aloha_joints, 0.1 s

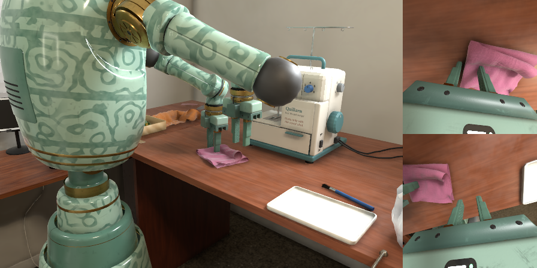R joints 44 64 -55 130 99 -112 97, 352 -286 105, 1 -2 -100, -5 -100 2, 30. L joints 77 -10 -105 65 101 -85 -91, 422 -104 18, 0 0 -100, -28 -96 0, 37. Torso joints 318. Base. Camera -355 -870 416, 65 69 -31, 73 -68 0
[1.350, -0.181, -1.838, 1.134, 1.757, -1.490, -1.590, 0.34, 0.761, 1.122, -0.959, 2.264, 1.735, -1.956, 1.697, 0.27, 0.318, 0.000, 0.000, 0.000]

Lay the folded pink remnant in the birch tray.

[1.349, -0.186, -1.837, 1.130, 1.759, -1.492, -1.589, 0.32, 0.761, 1.122, -0.959, 2.264, 1.735, -1.956, 1.698, 0.27, 0.318, 0.000, 0.000, 0.000]
